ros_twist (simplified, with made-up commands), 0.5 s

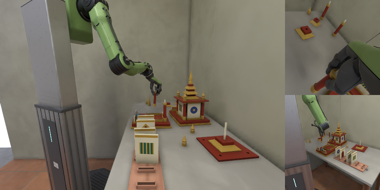R 430 -349 169, -5 3 -100, 77 -63 -6, 10, tips 15 33 124, 24 57 125, 6 58 125, -10 36 63. Base. Camera -482 -747 354, 86 48 -19, 48 -87 -3

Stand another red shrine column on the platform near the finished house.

twist: {linear: {x: -0.116, y: -0.142, z: 0.021}, angular: {x: -0.11, y: -0.14, z: -0.28}}
gripper: {position: 0.000}
thumb: {thumb_x: 0.000, thumb_y: 0.000, thumb_z: 0.000}
index: {index_x: 0.000, index_y: 0.000, index_z: 0.000}
middle: {middle_x: 0.000, middle_y: 0.000, middle_z: 0.000}
ring: {ring_x: 0.000, ring_y: 0.000, ring_z: 0.000}
cmd_vel: {linear: {x: 0.000, y: 0.000}, angular: {z: 0.000}}
